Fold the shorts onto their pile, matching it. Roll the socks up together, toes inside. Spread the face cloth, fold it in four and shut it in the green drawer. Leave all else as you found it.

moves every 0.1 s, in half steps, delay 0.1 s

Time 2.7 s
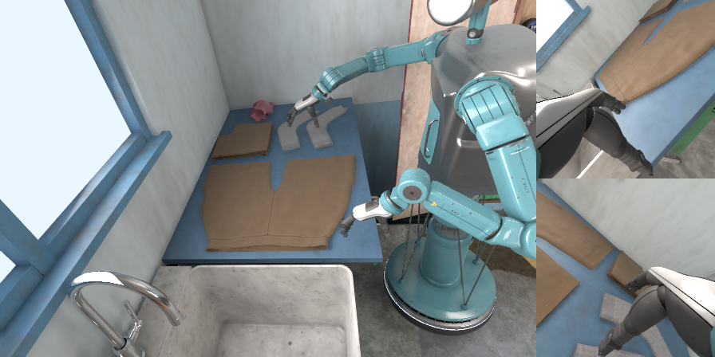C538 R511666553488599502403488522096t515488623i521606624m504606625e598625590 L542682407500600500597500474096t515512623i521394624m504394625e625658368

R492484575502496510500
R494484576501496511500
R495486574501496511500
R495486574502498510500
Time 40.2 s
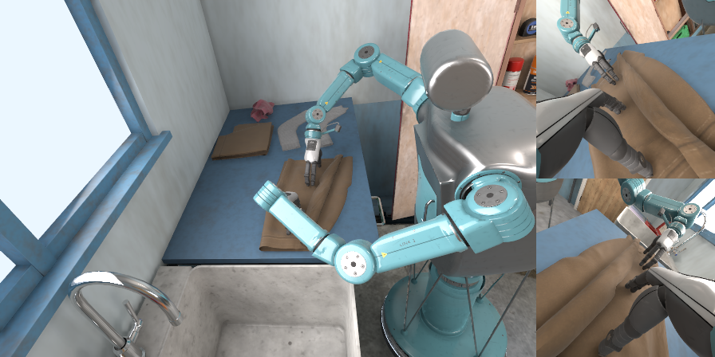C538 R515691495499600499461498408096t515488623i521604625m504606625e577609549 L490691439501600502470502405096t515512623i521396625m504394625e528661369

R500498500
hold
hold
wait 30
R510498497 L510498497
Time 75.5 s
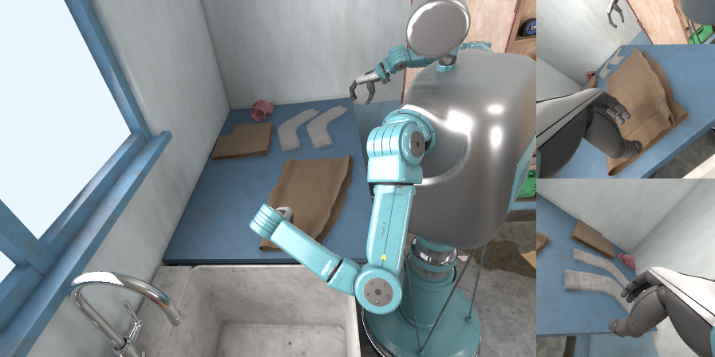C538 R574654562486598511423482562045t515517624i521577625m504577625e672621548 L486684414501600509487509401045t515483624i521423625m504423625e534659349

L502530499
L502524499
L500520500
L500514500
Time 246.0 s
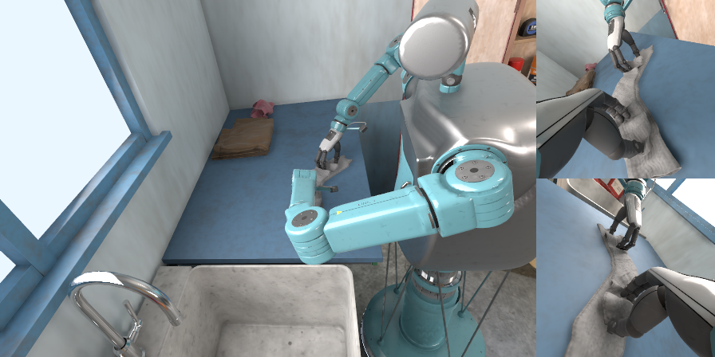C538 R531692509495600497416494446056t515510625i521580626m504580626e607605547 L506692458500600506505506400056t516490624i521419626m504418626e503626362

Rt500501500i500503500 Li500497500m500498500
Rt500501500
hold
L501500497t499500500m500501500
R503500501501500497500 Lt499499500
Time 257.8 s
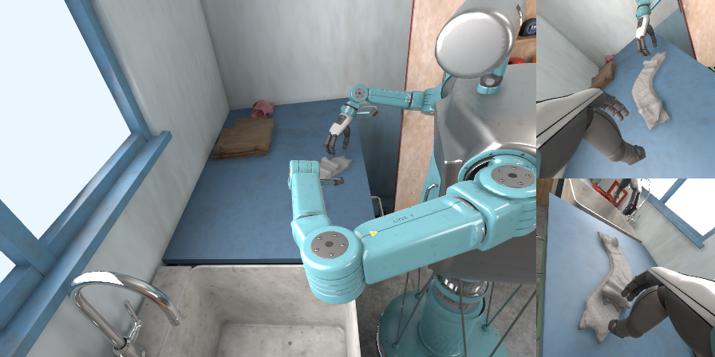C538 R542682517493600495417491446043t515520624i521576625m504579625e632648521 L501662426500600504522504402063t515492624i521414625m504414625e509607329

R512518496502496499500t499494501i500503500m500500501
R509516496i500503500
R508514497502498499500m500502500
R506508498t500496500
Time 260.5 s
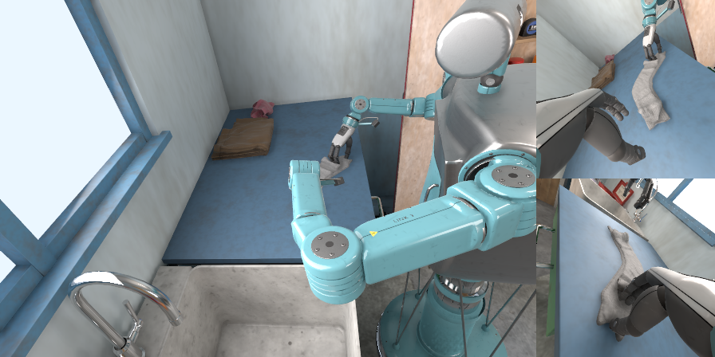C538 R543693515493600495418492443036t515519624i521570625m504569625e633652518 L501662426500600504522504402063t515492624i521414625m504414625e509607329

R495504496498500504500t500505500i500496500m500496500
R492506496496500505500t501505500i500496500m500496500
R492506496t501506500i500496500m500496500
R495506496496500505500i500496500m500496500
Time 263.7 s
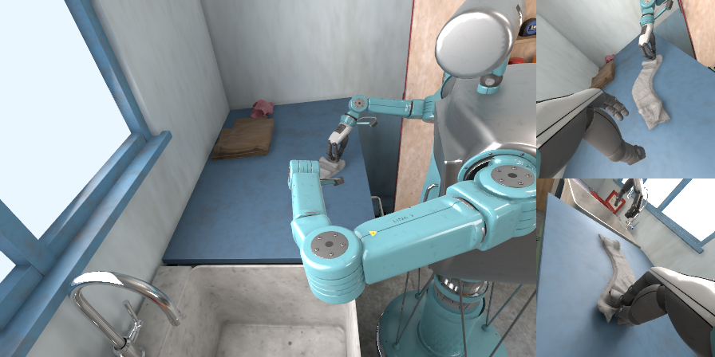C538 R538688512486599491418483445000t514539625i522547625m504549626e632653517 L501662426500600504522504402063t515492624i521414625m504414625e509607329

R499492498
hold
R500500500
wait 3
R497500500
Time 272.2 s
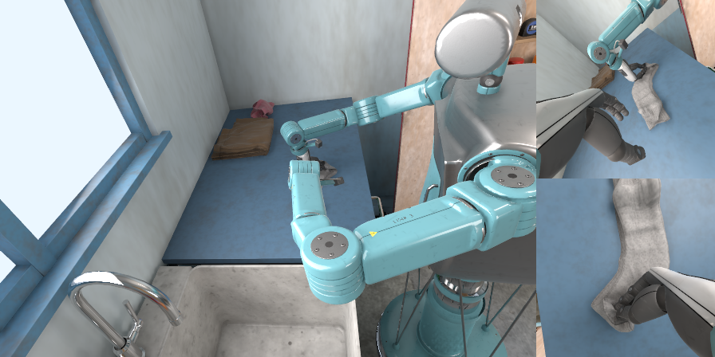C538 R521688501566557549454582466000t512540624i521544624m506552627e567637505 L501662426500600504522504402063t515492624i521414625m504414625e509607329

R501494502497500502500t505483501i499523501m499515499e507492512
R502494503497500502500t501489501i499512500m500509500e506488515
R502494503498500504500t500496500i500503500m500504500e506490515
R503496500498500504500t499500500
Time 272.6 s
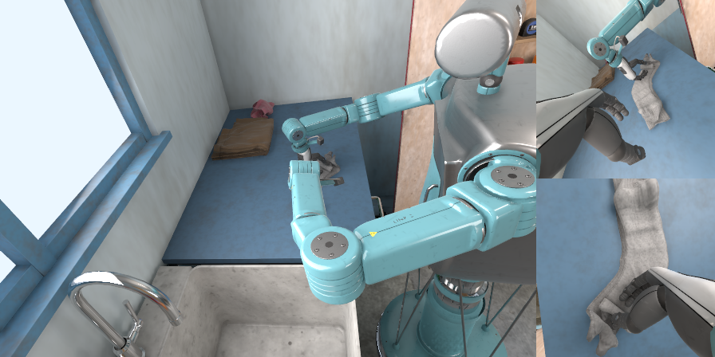C538 R522687501565560548452580464027t516526624i521569625m504567625e569636507 L501662426500600504522504402063t515492624i521414625m504414625e509607329

R501496502t500501500
R501498502498500501500i500499500
R500498500i500499500
hold
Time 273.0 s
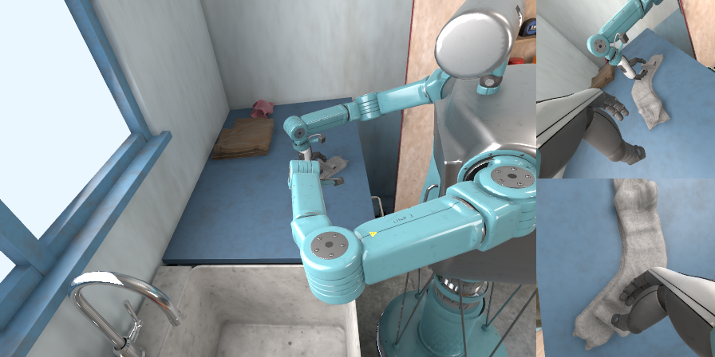C538 R522686501563561547451579463027t515526624i521568625m504568625e570636509 L501662426500600504522504402063t515492624i521414625m504414625e509607329

hold
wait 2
R495498496498500501500t500496500i500504500m500503500
R487498492498500504500t500491500i500509500m500509500
R483496487496500505500t500485500i500515500m500514500
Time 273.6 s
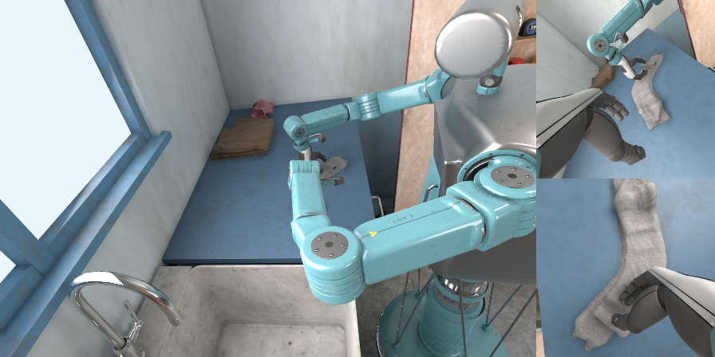C538 R522686501563562547450579463027t515526624i521568625m504569625e570636509 L501662426500600504522504402063t515492624i521414625m504414625e509607329

R485494489495500506500t500483500i500517500m500516500
R490492493495500506500i500512500
R495490496494500509500
R499486498489500515500
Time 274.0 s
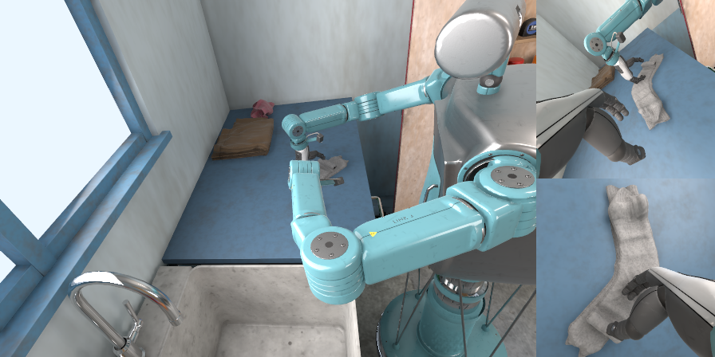C538 R519685499560566545447575461061t515509624i521585625m504585625e569635508 L501662426500600504522504402063t515492624i521414625m504414625e509607329

R504482502484500522500
R506476505480500524500
R506474505480500524500
R509474506482500526500
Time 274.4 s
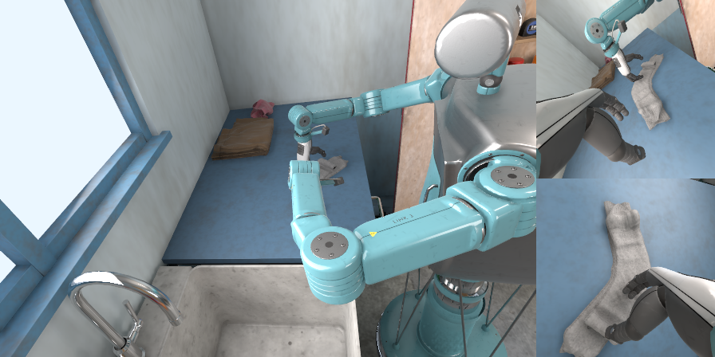C538 R519682499550579537437562453066t515506624i521587625m504587625e576636515 L501662426500600504522504402063t515492624i521414625m504414625e509607329

R510474507480500527500
R510480507479500525500
R510488507479500525500
R511494509482500526500
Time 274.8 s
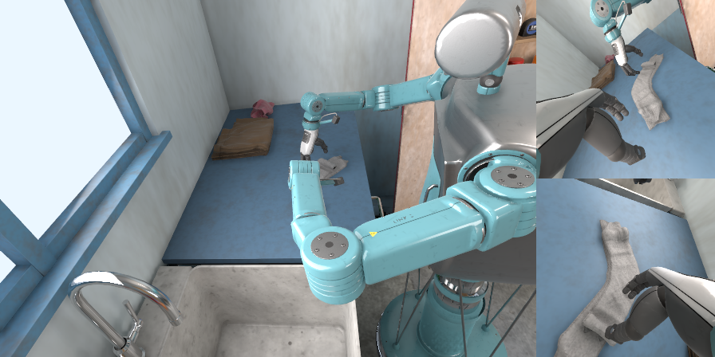C538 R520677500533591524427541445066t515506624i521587625m504587625e587636522 L501662426500600504522504402063t515492624i521414625m504414625e509607329

R515498511482502526500
R517500513480500524500
R518502514480500524500
R519504513482500523500
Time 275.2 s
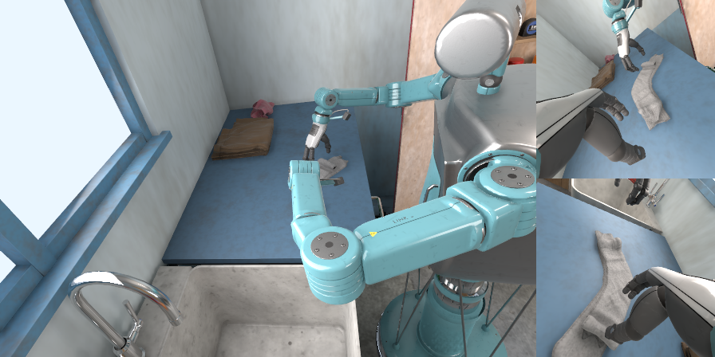C538 R522676501514598511421518441066t515506624i521587625m504587625e601638527 L501662426500600504522504402063t515492624i521414625m504414625e509607329

R521506515484500522500
R521506515484500522500
R521506515485500521500
R521508515486500518500
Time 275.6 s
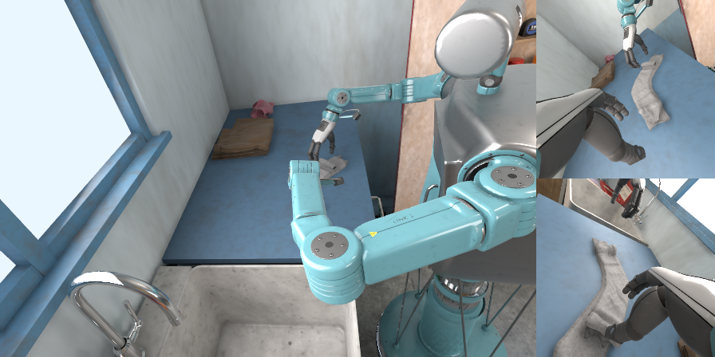C538 R526677504497600498420496440066t515506624i521587625m504587625e615637530 L501662426500600504522504402063t515492624i521414625m504414625e509607329

R517510513489500515500
R509506509494500509500
R504502502
hold
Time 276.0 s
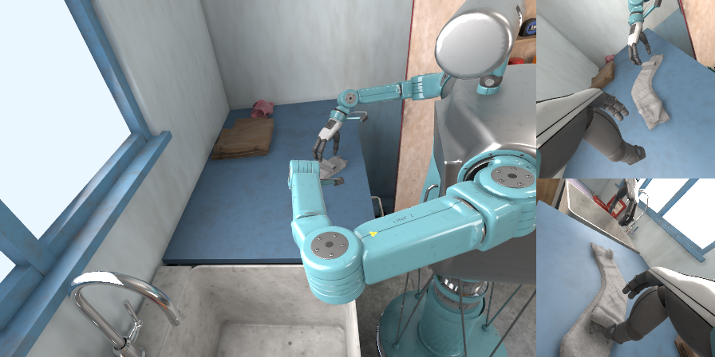C538 R529679506486599490421483441066t515506624i521587625m504587625e624636530 L501662426500600504522504402063t515492624i521414625m504414625e509607329

hold
hold
Lt516491501i501490499m500496501
Lt542470495i502471493m500481501
Lt555446479i504458485m500460497
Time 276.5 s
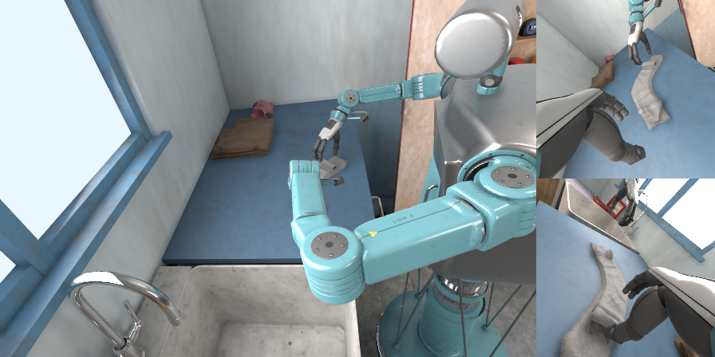C538 R529679506486599490421483441066t515506624i521587625m504587625e624636530 L501662426500600504522504402063t517491625i521413625m504414625e509607329

Lt540429461i505457477m500443482
Lt501427453i503473483m500452476
Lt485450466i502487490m500472480
Lt484477484i501492492m500494494
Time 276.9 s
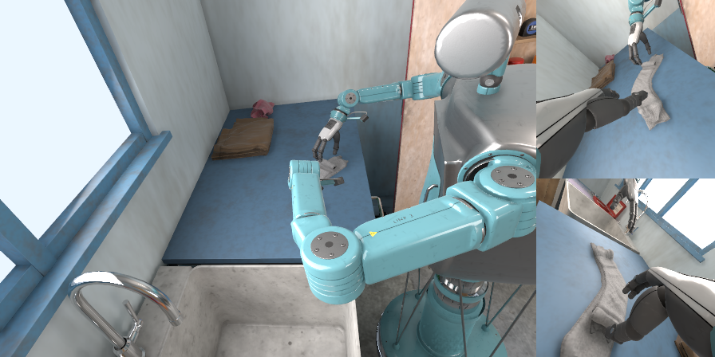C538 R529679506486599490421483441066t515506624i521587625m504587625e624636530 L501662426500600504522504402045t575421591i526365605m504358613e509607329

Lt493497500i501499499m500510508
Lt496508511i502509508m500554523
Lt490515516i502524518m501598499
Lt480520516i502527518m501596457
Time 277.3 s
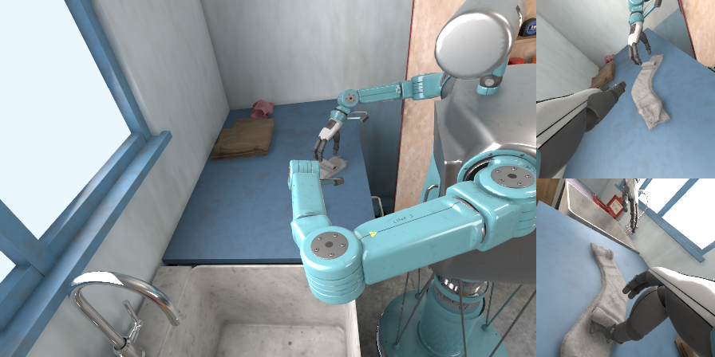C538 R529679506486599490421483441066t515506624i521587625m504587625e624636530 L501662426500600504522504402022t557400579i527361602m504365617e509607329

Lt478516510i501520512m501560442
Lt484510506i500510505
Lt493504501i500505502
Lt499503500i500502501m500500493
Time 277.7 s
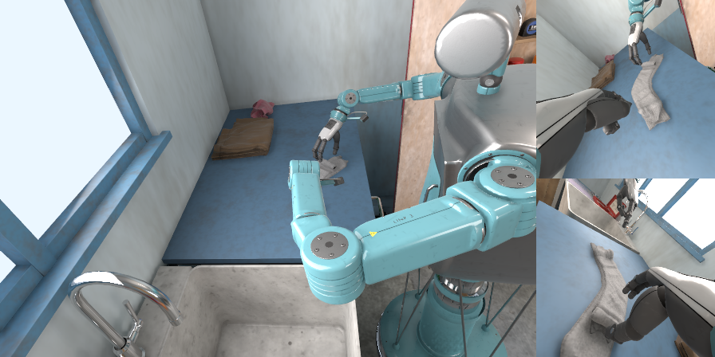C538 R529679506486599490421483441066t515506624i521587625m504587625e624636530 L501662426500600504522504402000t535419595i529388620m505461572e509607329

R501500502t500505500i500497500m500497500 L504502502t500502499m500499495
R510504507t500507500i500495500m500495500 L521506515503498500500
R521508515500502497500e520480507 L540512528504494502500m500499498
R527510517t500505500i500495500m500495500 L553516538504492502500
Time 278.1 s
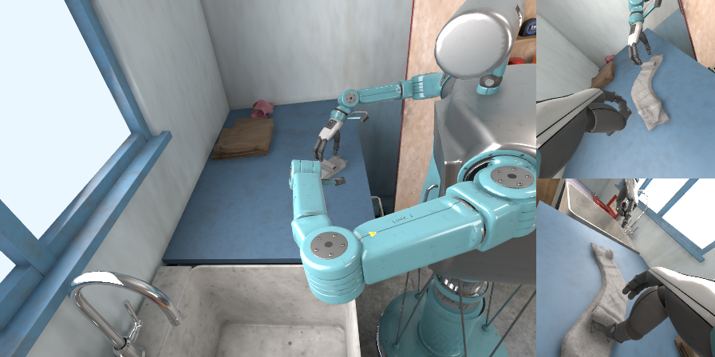C538 R530679507486599490421483441060t515510624i521585625m504585625e625635531 L503663427500600504522504403000t533422595i529390621m505460565e509608329

R530512518502502496500t500504500i500495500m500495500 L555518542507492502500
R530512520t500509500i500494500m500497500 L556520543507492502500
R529512519503502498500t500501500i500498500 L559520544507492502500
R529512519502502496500t500510499i500493499m500497500 L559522546507492502500
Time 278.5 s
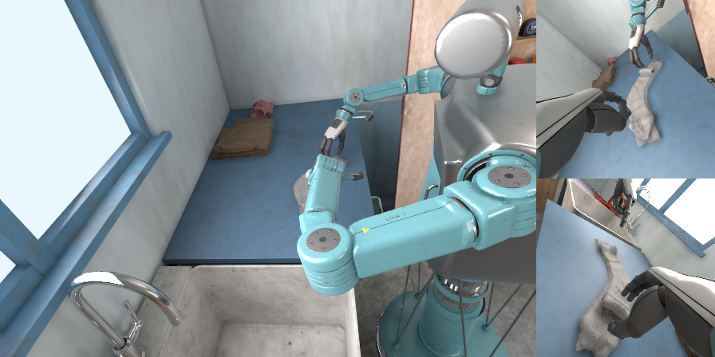C538 R536681511488599491420486442048t515516624i521579625m504579625e630630532 L514667436498600508528509404000t533422595i529390621m505460564e508614337

R527514517502502496500t500497500i500501500m500499500 L556524546508490504500
R525514517504502495500 L554524547508490504500
R521512515 L553524546510490503500e514542557
R515514511502502496500 L547524545508490501500
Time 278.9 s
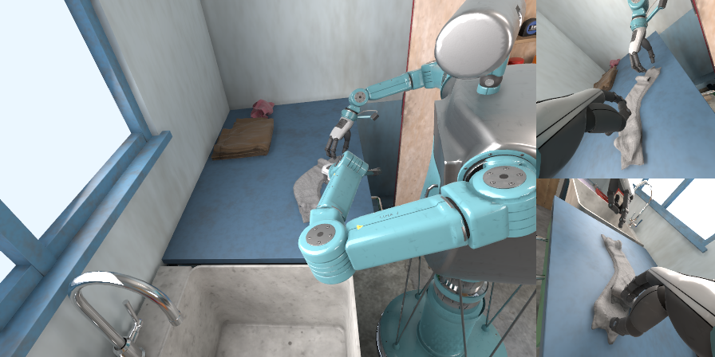C538 R542684515491599494418489443044t515518624i521577625m504577625e634625533 L527672446495599514534515407000t533422595i529390621m505460564e510624349

R512514506504502495500 L543524545507490502500
R507514502 L537524545508490504500
R501514502 L532524541509492506500
R500514500 L530524538508492504500
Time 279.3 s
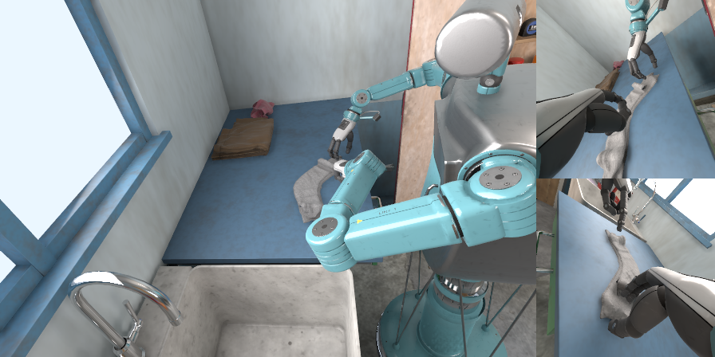C538 R545687516494600496418493444047t515516624i521578625m504578625e635624533 L536677457491598519541521411000t533422595i529390621m505460564e514633361

R499512498 L527524537508492504500
R500512500 L526522536508492504500
R500510500 L522522534508492504500e528524534
R500510500 L517520530508492504500e525518531
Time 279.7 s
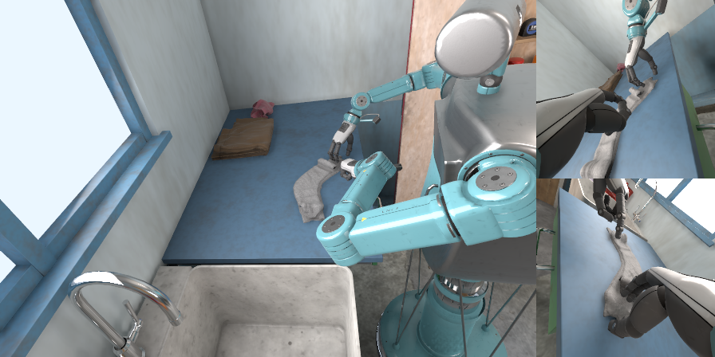C538 R545690516494600496418493444047t515516624i521578625m504578625e635626533 L542682465487596524546527415000t533422595i529390621m505460564e520641369

R500510500 L514518527508492504500
R500510500 L512518523505494504500
R500508500 L510516520505494504500e525526514
L504510512e519522506
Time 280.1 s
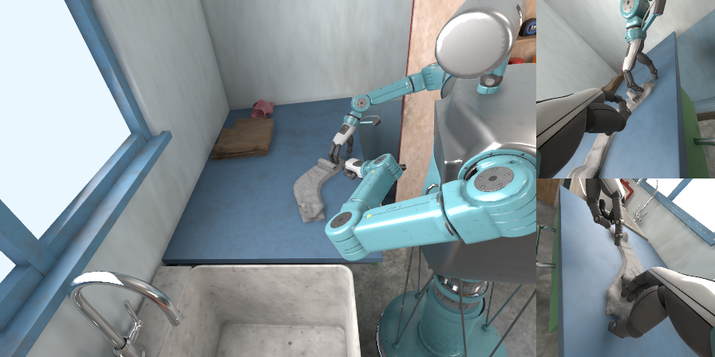C538 R545692516494600496418493444047t515516624i521578625m504578625e635628532 L545686471483595528549533419000t533422595i529390621m505460564e526645375

L501502504
hold
hold
R499502498t500503500i500497500m500498500
R496504498t500505500i500495500m500496500
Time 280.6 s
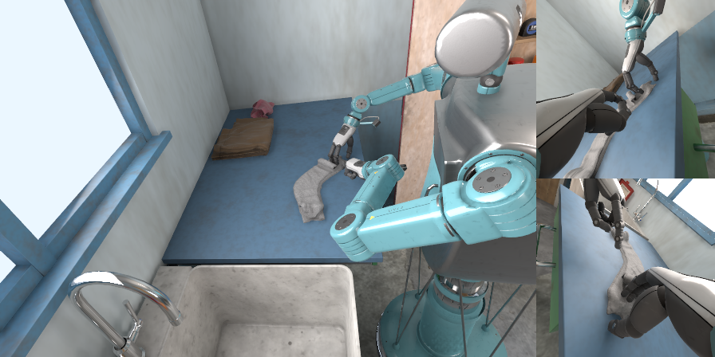C538 R545693516494600496418493444048t515515624i521578625m504578625e634628532 L545687473482594529551534421000t533422595i529390621m505460564e528647376

R495504496498500501500i500495500
R495504496t500505500i500495500m500496500
R495504496t500504500i500495500m500496500
R495504496497500502500t500504500i500495500m500496500
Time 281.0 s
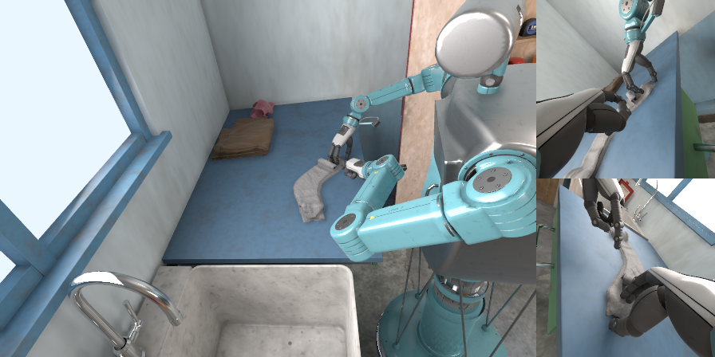C538 R544693516494600496418492444040t515518624i521573625m504574625e634629532 L545687473482594529551534421000t533422595i529390621m505460564e528647376

R495504496t500504500i500495500m500496500
R495506496498500504500t500505500i500495500m500496501
R495506496498500504500t500505500i500495500m500496501
R494506495496500505500t500505500i500495500m500496500
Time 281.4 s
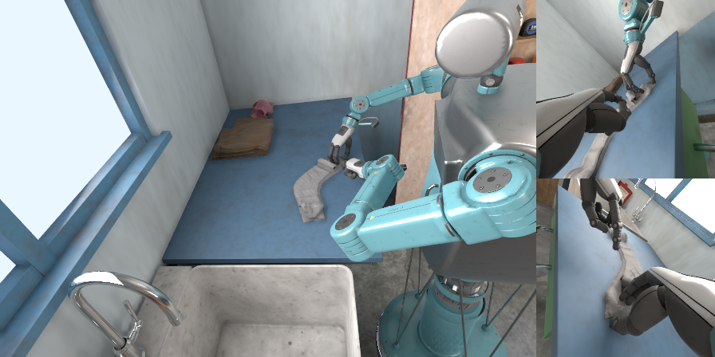C538 R543692515492600494418490444033t515520625i521567625m504569625e634630531 L545687473482594529551534421000t533422595i529390621m505460564e528647376

R494506495t500506500i500495500m500494500
R496506495496500505500t500506500i500495500m500494500
R496506495495500506500t500506500i500494500m500495500
R495506496495500506500t500506500i500494500m500494500
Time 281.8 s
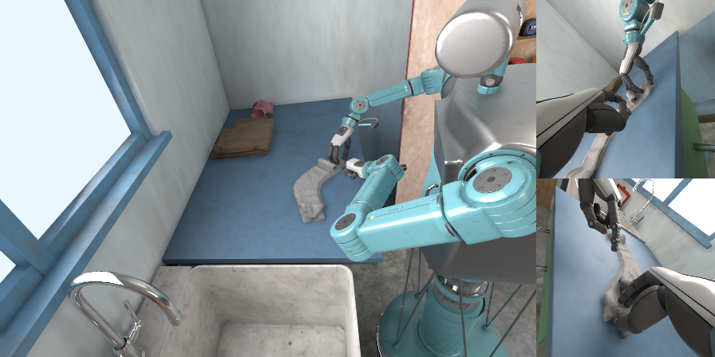C538 R542692514489599493418487444022t515524625i521561626m504563626e634631531 L545687473482594529551534421000t533422595i529390621m505460564e528647376

R494506495495500506500t500506500i500494500m500494500
R494506495494500509500t500506500i500494500m500494500
R494506495491500511500t500506500i500494500m500494500
R495506496489500513500t500506500i500494499m500494500
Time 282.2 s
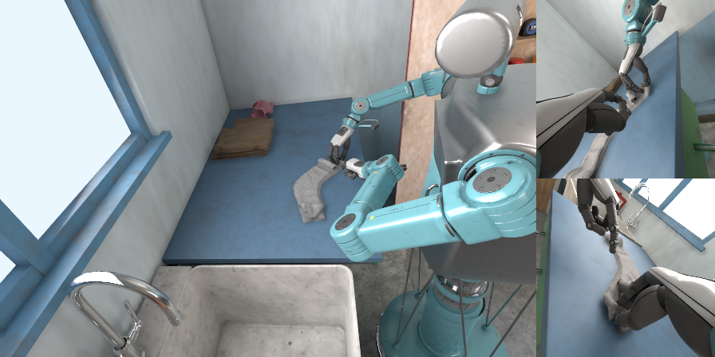C538 R540692513485598489419481445009t515531625i521554626m504556626e634632530 L545687473482594529551534421000t533422595i529390621m505460564e528647376

R498506497494500509500t500506500i500494499m500494500
Rt500505500m500494500
R499506498t500506500m500495499
Rt500509498i499494498m500496498
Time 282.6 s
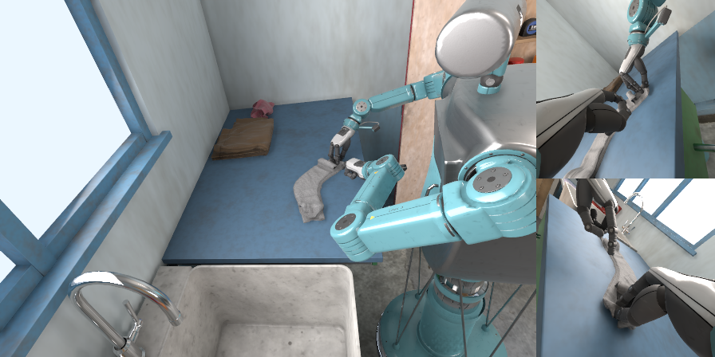C538 R539692513479597485420474445000t515536625i521550625m504550627e636635529 L545687473482594529551534421000t533422595i529390621m505460564e528647376

Rt502525490i498484493m501491495
Rt504538481i496475487m501486492
Rt505542477i496472484m501485491
hold
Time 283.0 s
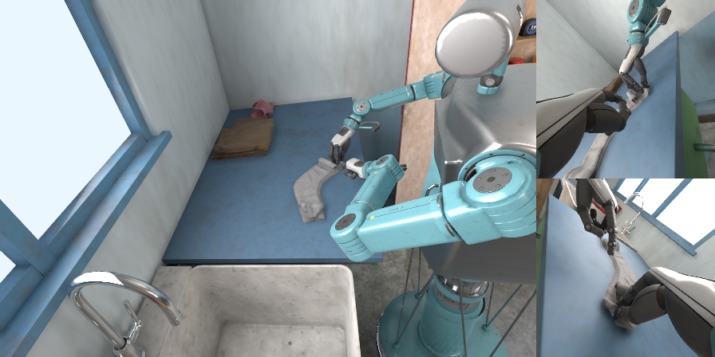C538 R539692513479597485420474445000t516537625i521549625m505547626e636635529 L545687473482594529551534421000t533422595i529390621m505460564e528647376

hold
hold
hold
hold
R498490497502500496500
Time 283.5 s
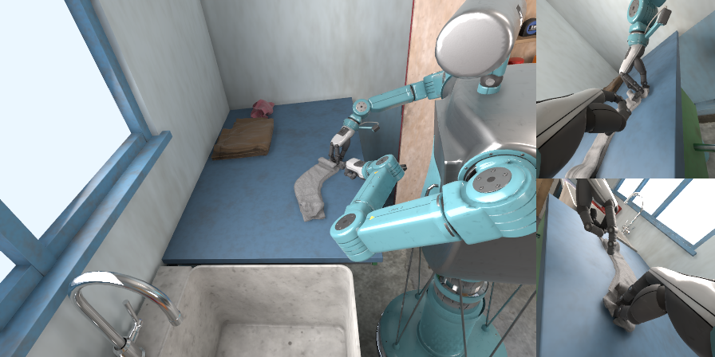C538 R539692513479597485420474445000t516537625i522549625m505546625e636635529 L545687473482594529551534421000t533422595i529390621m505460564e528647376

R494476492506498491500
R490468493508498487500 L500500500
R490472493511498485500
R491480494513498483500
